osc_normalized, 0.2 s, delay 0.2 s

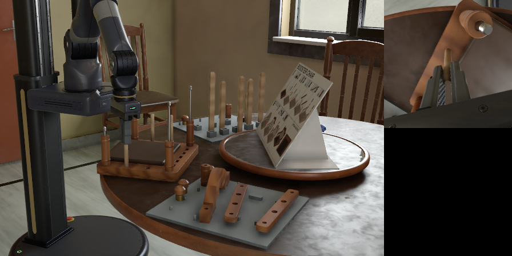R 451 -337 112, 0 0 -100, -81 58 0, 11. Base. Camera 1184 -1518 535, -39 88 -27, 91 40 1

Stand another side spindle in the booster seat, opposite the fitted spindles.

[0.002, -0.001, 0.014, 0.000, 0.000, 0.000, 0.61, 0.000, 0.000, 0.000]
